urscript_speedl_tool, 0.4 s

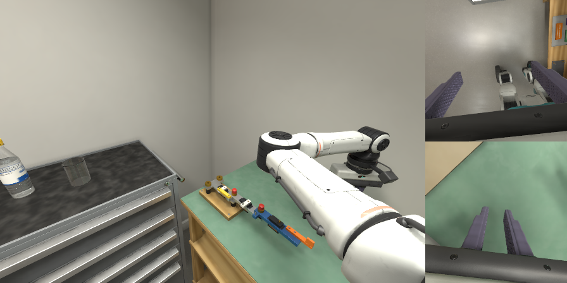R 431 460 443, -1 100 0, -99 -1 13, 29. L -343 242 64, 0 100 0, 77 0 64, 128. Base. Head -40 25. Camera 561, 0 42 91, 100 0 0

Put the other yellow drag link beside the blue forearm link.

speedl(in_tool([0.034, -0.288, 0.032, 0.00, 0.01, 0.60]), a=5) # right
rq_move(198) # right
speedl(in_tool([0.000, 0.000, 0.000, 0.00, 0.00, 0.00]), a=5) # left
rq_move(0) # left
set_base([0.000, 0.000, 0.000])
set_head([0.00, 0.00])
